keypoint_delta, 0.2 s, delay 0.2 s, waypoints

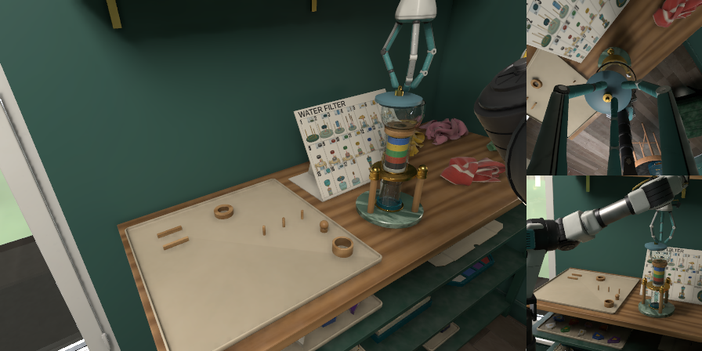R 341 201 819, 0 100 0, 71 0 -71, 32, tips 0 -22 200, 19 11 199, -19 11 199. Base. Camera 575, -3 47 88, 100 6 0

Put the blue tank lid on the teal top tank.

R495478496501500500501500500t500500500i500500500m500500500 B500501500
